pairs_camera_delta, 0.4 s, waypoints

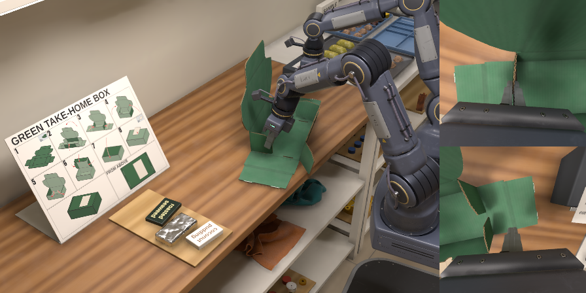R 306 -202 2028, 0 83 56, 45 -50 74, 0. L 151 -9 1821, -24 73 64, 44 -51 74, 2. Base. Camera 1065, -1 -83 -56

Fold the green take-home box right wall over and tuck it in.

R: position x=+47 y=+1 z=+80 rotation rx=+0.1 ry=+0.6 rz=+0.2 | L: position x=-12 y=+1 z=+0 rotation rx=+0.0 ry=+2.9 rz=+1.9 grip=-2 | base forward=+0 left=+0 turn_left=+0.0
